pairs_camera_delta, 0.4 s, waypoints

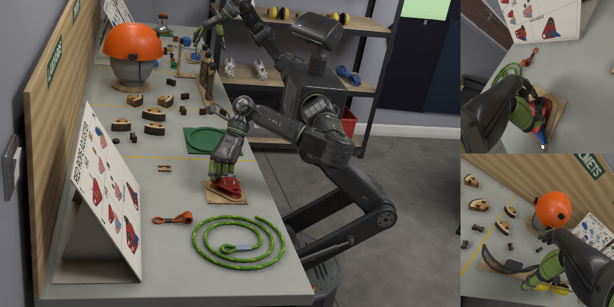R -84 -443 2190, -12 89 43, -99 -11 -5, 96, tips 15 -12 123, 21 106 124, 4 106 125, -13 107 122, -28 104 102. L -38 74 1588, -12 88 45, 42 -37 83, 10, tips 17 -29 107, 18 -62 109, 6 -45 63, -10 -43 56, -22 -42 51. Base. Camera 1659, 12 -89 -44

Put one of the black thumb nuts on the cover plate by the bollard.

R: position x=+1 y=+0 z=+0 thumb thumb_x=+0 thumb_y=+0 thumb_z=+0 | L: position x=-2 y=+2 z=-1 rotation rx=+0.1 ry=-0.5 rz=-0.2 grip=+7 thumb thumb_x=+0 thumb_y=+6 thumb_z=+1 index index_x=+0 index_y=-6 index_z=+0 middle middle_x=+0 middle_y=+0 middle_z=+1 ring ring_x=+0 ring_y=+0 ring_z=+1 little little_x=+0 little_y=+0 little_z=+0 | base forward=+0 left=+0 turn_left=+0.0
